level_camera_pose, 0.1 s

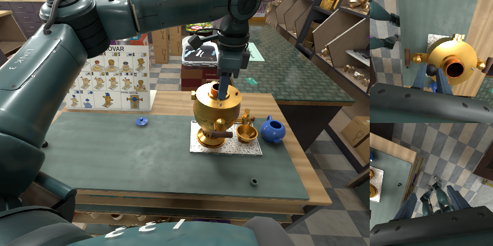R 386 232 85, 0 100 0, 53 0 -85, 72. L 104 264 401, -1 100 1, 17 -1 99, 24. Base. Head 23 44. Camera 543, 0 70 72, 100 0 0
R596558271500600500553500415072 L526566350499600501517499599024 B500500500 E500500

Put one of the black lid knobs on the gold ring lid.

L527569350499600501517499599021
